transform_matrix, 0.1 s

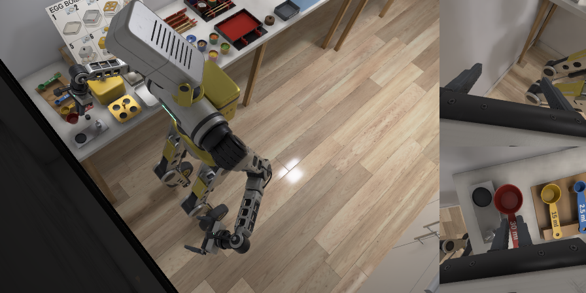R 301 -430 847, 30 3 -95, 9 -100 0, 16. L 227 287 804, 41 -71 -57, -87 -50 0, 110. Base. Camera 406 487 2070, -35 -30 -89, -77 64 9
right matrix: 0.949 0.093 0.301 0.301 0.090 -0.996 0.025 -0.430 0.302 0.003 -0.953 0.847; gripper: 0.016
left matrix: 0.285 -0.865 0.412 0.227 -0.497 -0.501 -0.708 0.287 0.819 -0.003 -0.573 0.804; gripper: 0.110
base: 0.000 0.000 0.000

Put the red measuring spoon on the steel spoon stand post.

right matrix: 0.949 0.094 0.301 0.308 0.090 -0.996 0.025 -0.408 0.302 0.003 -0.953 0.848; gripper: 0.012
